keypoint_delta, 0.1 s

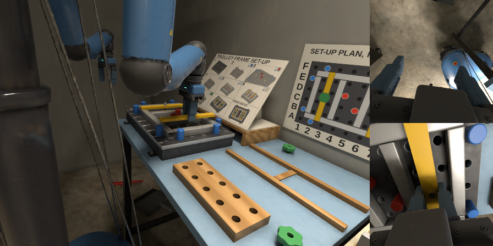R 35 230 703, 0 100 0, 51 0 -86, 25. L -409 199 1121, 0 100 0, 82 0 -58, 94. Base. Camera 331, 3 34 94, 100 -9 0

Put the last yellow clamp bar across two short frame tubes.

R500504500506501491494501510 L500500500 B500500500
